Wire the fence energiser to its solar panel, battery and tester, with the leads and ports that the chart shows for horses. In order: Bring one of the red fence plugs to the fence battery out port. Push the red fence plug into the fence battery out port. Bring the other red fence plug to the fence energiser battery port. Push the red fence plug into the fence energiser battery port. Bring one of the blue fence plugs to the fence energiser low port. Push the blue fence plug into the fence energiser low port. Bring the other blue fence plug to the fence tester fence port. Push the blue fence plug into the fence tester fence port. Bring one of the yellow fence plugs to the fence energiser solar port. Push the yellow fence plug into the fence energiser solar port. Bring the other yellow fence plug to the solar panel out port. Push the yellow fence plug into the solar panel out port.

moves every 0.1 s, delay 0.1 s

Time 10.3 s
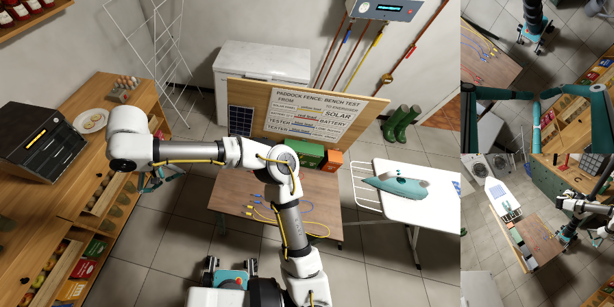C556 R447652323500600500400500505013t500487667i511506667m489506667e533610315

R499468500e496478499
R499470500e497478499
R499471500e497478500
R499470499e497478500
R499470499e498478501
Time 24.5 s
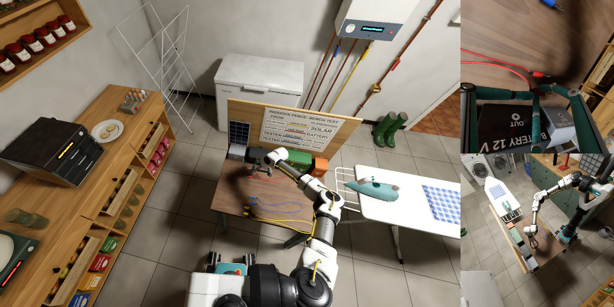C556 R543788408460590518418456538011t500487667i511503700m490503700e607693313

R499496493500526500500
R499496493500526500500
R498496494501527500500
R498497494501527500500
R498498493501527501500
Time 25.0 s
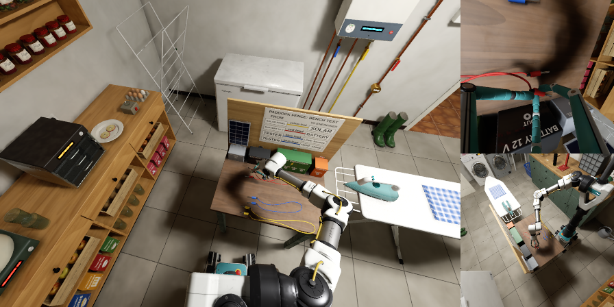C556 R544787406468590529434457561011t500487667i511503700m490503700e611694309

R498497494501526501500
R498497495500527501500e500510494
R499498495500527500500
R498498495500527500500
R499499495500526500500
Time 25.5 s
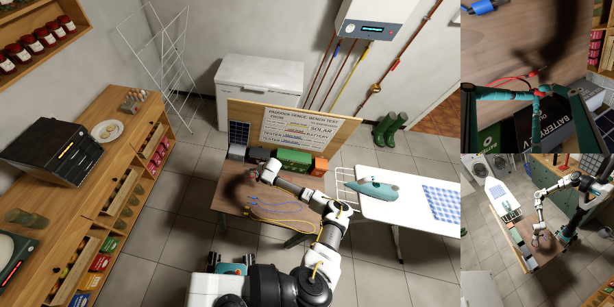C556 R544786405479590539459456580011t500487667i511503700m489503700e612698306

R498498496501526500500
R499499497501526500500
R499500498500527500500
R499501499500527499500
R499501500500526499500e482511507
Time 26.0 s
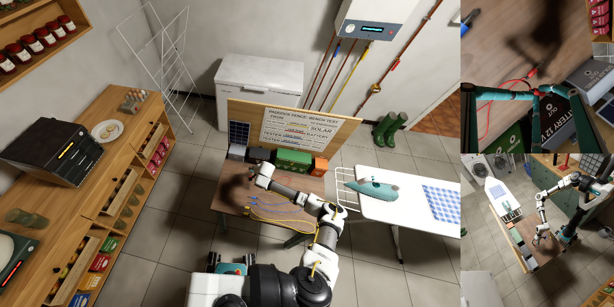C556 R546787404494590543489456589011t500487667i511503700m489503700e609704305

R500502502500524499500
R501504505500520500500
R501505508500516500500
R501506510500511500500
R502505510
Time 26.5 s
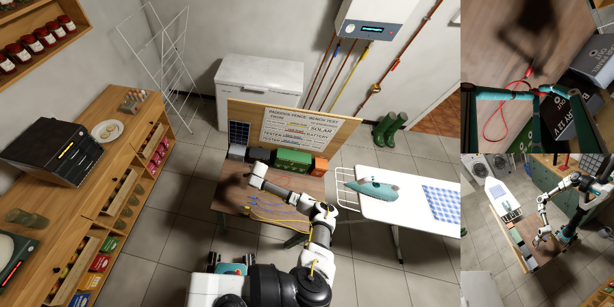C556 R547788406507590543516457589011t500487667i511503700m489503700e602708308

R501503507501503499500
R501501504
hold
hold
hold
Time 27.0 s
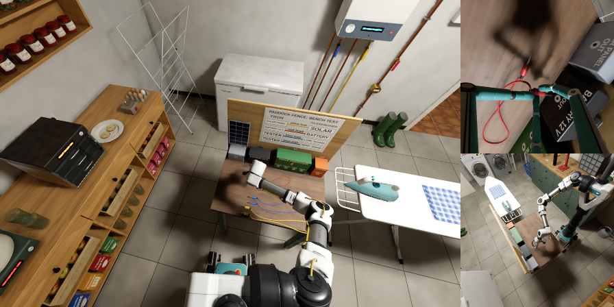C556 R548790409510590543521456587011t500487667i511503700m489503700e599709309

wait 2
R500499503500501500500
R501499507500502500500
R502499512500503500500
R503499515500504500500
R503499515
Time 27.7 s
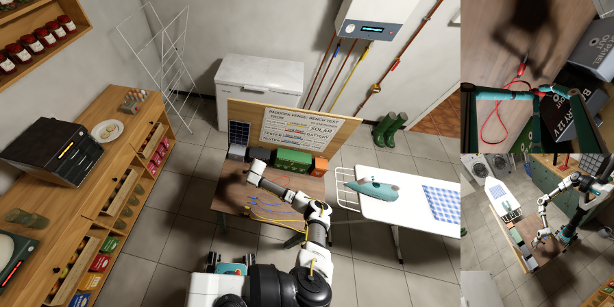C556 R549790411511590543522456587011t500487667i511503700m489503700e598709310

R503499514
R502499512500501500500
R501498510
R501498506
R500498503
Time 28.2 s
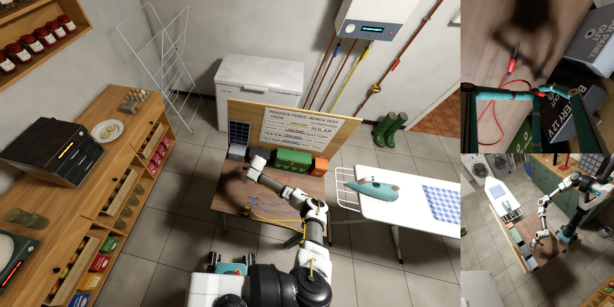C556 R550790417512590542525456587011t500487667i511503700m489503700e594708313

hold
hold
hold
R500498502
R500498504
R501497507
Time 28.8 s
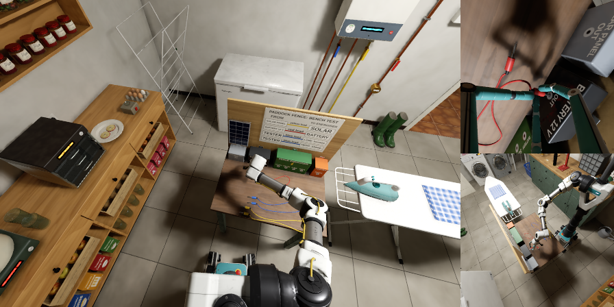C556 R550790417512590542525456586011t500487667i511503700m489503700e594708313

R501497509
R502497510
R502498510
R502498508i496507500m505507499
Ri493513500m508513498
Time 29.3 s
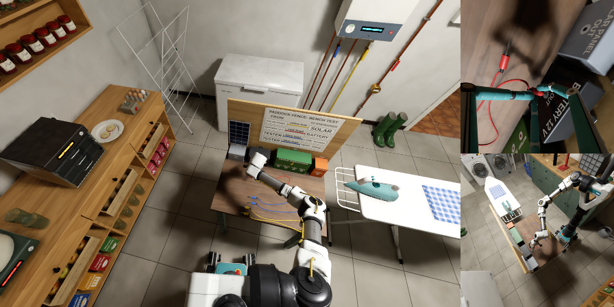C556 R551790421512590542525456587011t500487667i511499699m489499700e592708315

Ri491517500m511516497
Ri488515499m515514496
Ri487508497m516506496
Ri494495498m507494499
Ri509496499m490495501
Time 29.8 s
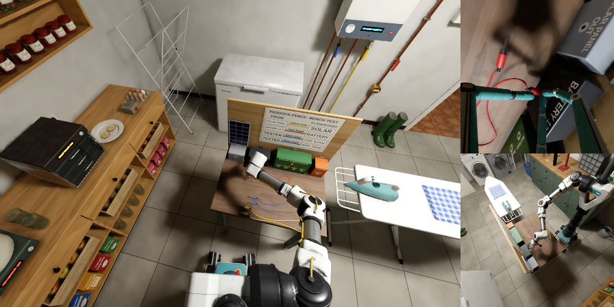C556 R551790421512590542524456586019t500487667i505516700m497517698e592707315

Ri511495499m487495501
Ri510497499m485496500
Ri507498500m486496500
Ri503499500m496499500
Ri501500500m501500500
